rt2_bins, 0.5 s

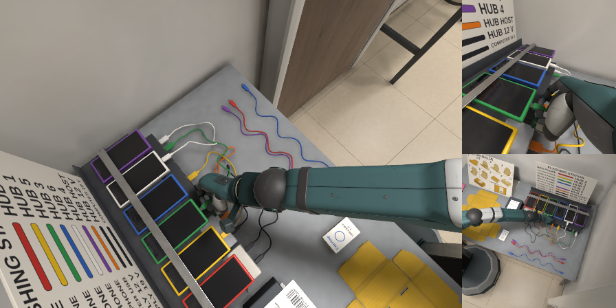R 645 534 110, -13 53 -84, 99 -1 -16, 0, tips 15 37 105, 18 58 108, 7 45 63. Base. Camera 538 502 719, 27 -16 -95, -64 -77 -5

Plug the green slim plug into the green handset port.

0 128 124 123 128 128 128 255 128 128 128 128 128 128 128 128 128 128 128 128
